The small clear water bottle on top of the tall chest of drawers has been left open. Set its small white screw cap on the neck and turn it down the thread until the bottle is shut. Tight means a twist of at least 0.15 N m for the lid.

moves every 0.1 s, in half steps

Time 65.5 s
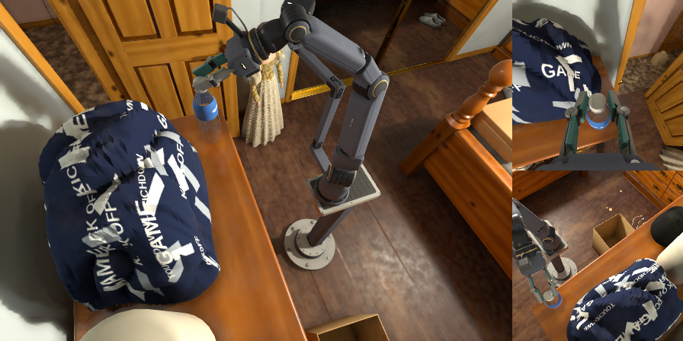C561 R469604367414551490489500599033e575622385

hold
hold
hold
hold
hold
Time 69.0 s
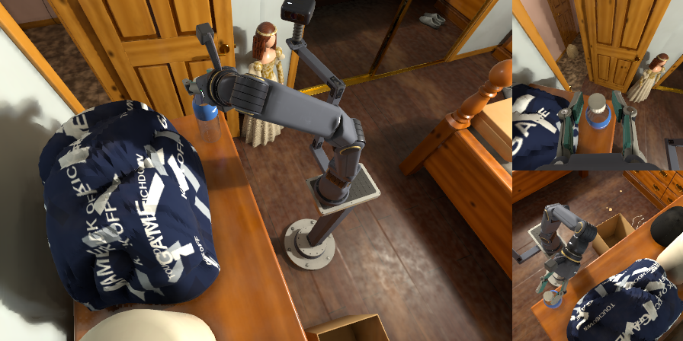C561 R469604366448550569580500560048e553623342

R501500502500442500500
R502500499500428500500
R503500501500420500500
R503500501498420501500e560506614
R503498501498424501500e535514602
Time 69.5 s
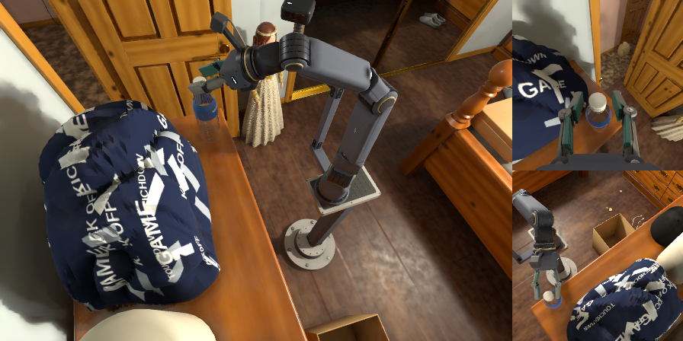C561 R469604366416550520523500597048e575618370

R499500503498436501500
R499500503500450500500
R501500502500466500500
hold
R501500502500496500500
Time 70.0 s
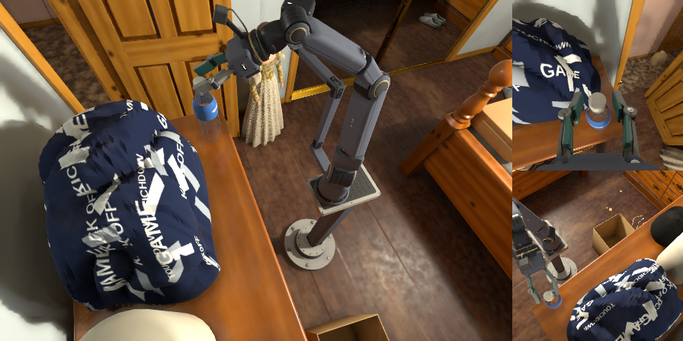C561 R469604367414550491489500599048e576622385

hold
hold
R500498500500502500486
R499498498
R499500498
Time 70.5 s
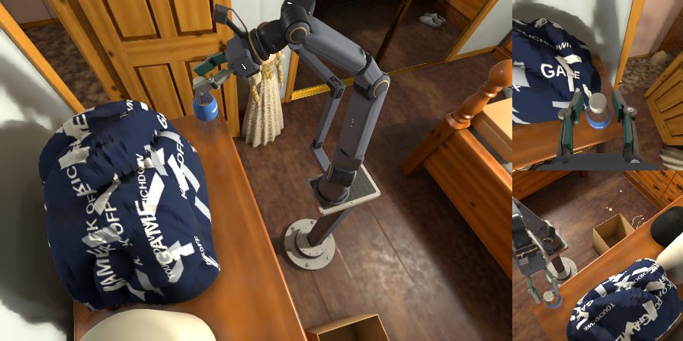C561 R469604367414550491490500599048e576622385

hold
hold
hold
hold
hold
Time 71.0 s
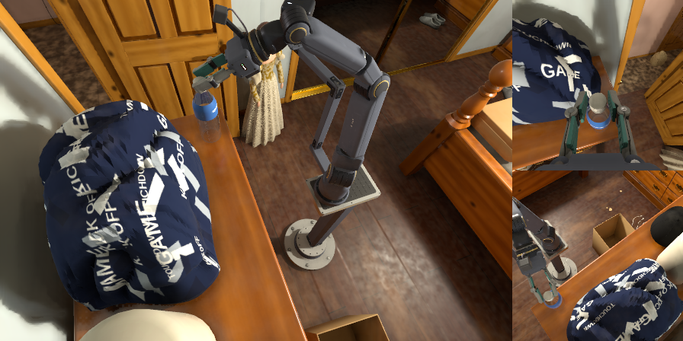C561 R469604367414550491490500599034e576622385

R500500500500500500466
hold
hold
hold
hold
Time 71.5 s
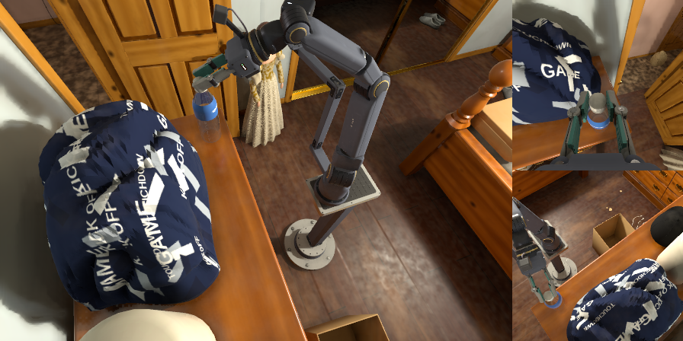C561 R469604367414550491490500599028e576622385

hold
R500502500500504500500
R500506500499512498500
R497510499499522498500
R497512499501530497500
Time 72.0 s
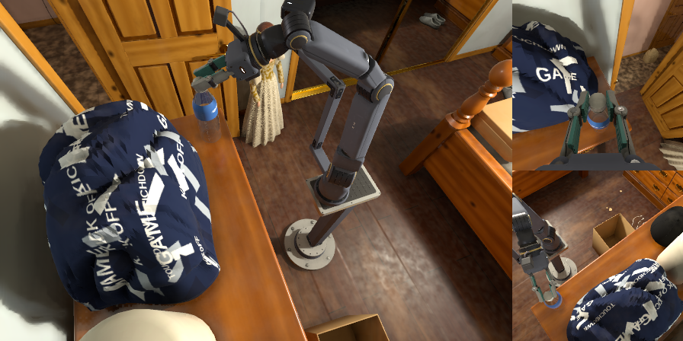C561 R469604367413550501501500600028e577621381

R499512498500536496500
R497512499498538496500
R497512499498538496500
R499512498500538496500
R499512498498540496500
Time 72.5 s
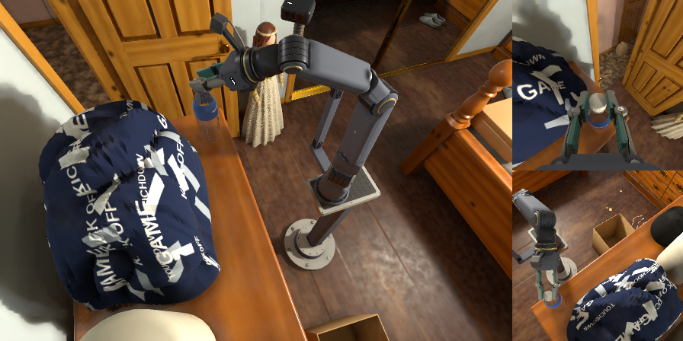C561 R469604366419550531536500593028e575618369

R497512499498540496500
R497512499498538496500
R497512499498538496500
R497512499498540496500
R499512498498540496500
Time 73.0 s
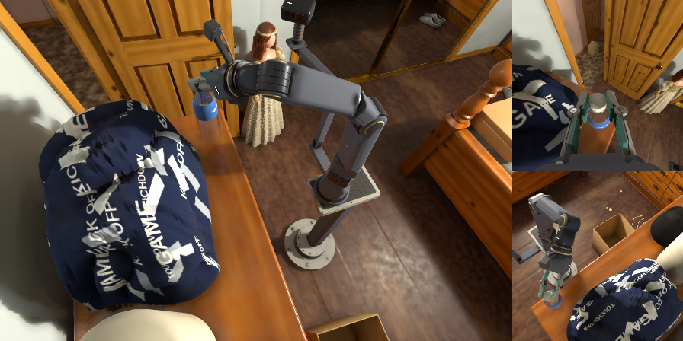C561 R469604366436550558567500574028e566618354

R497512499498538496500
R497510499498538496500
R497510499499536498500
R497510499499532498500
R497508499499522498512
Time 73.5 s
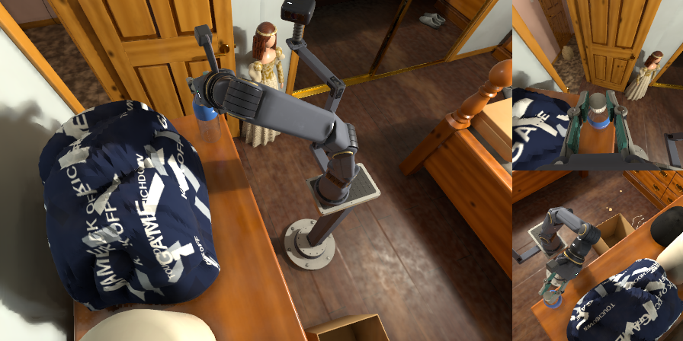C561 R469605366457550575587500550028e549624340

R498506501
R500504500499502498520
R500502500
hold
hold
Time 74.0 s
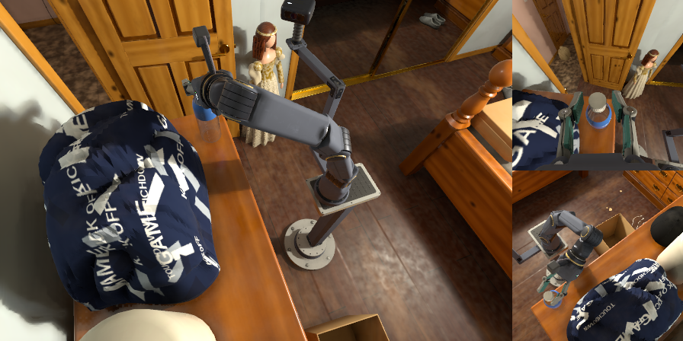C561 R469605366458551576588500548048e546626339

hold
hold
R501498502501492502500
R501496502501474502500
R503496501500456500500
R503500501500440500500
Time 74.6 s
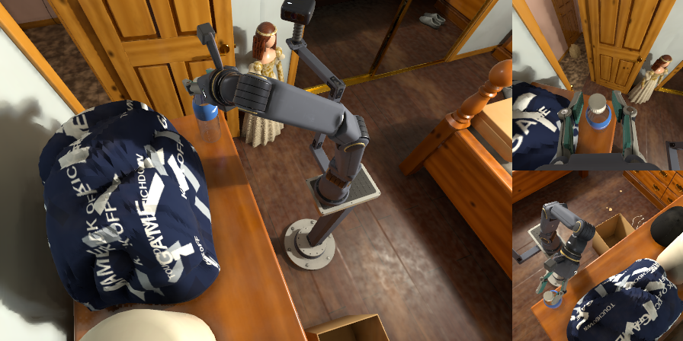C561 R469604366445550567577500563048e558621345

R501500502500428500500
R501500502500420500500
R502500499498420501500e562504613
R503500501498424501500e538514603
R501500502500434500500e515518585
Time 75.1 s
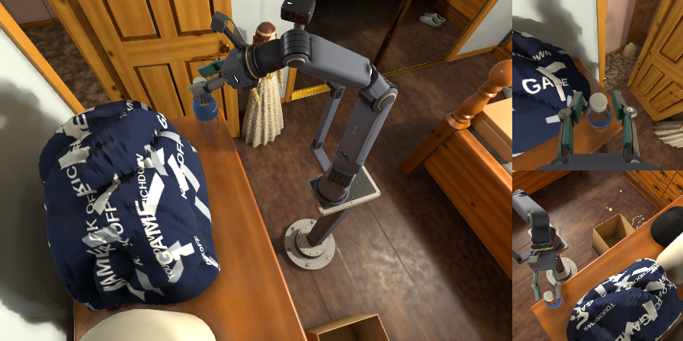C561 R469605366415550514516500599048e577619375

R502498504500448500500
R499500503500466500500
R498500501498486501500
hold
R501500502500500500500
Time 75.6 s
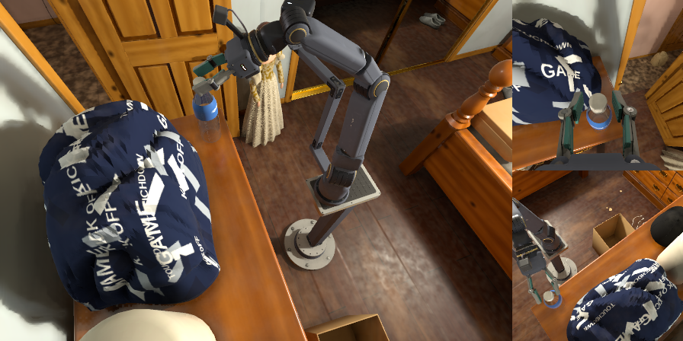C561 R469605367414550490489501599048e576622385

hold
hold
R502500499500500500486
hold
hold
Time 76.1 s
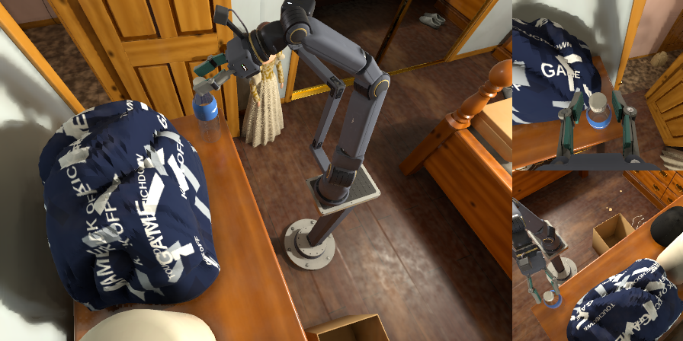C561 R470605367414550490489500599048e576622385

R500498500
hold
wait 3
R500500500500500500466
hold
hold
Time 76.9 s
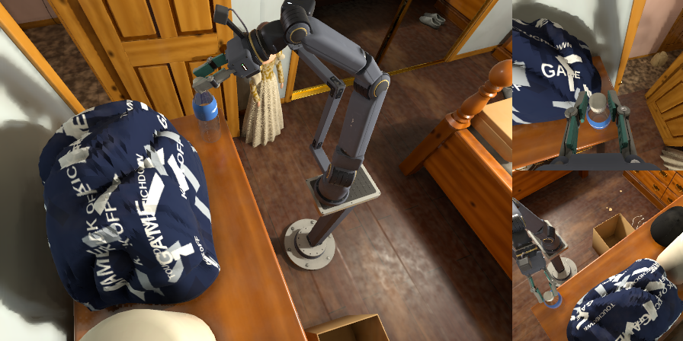C561 R470604367414550490489500599034e576622385

hold
hold
hold
hold
hold
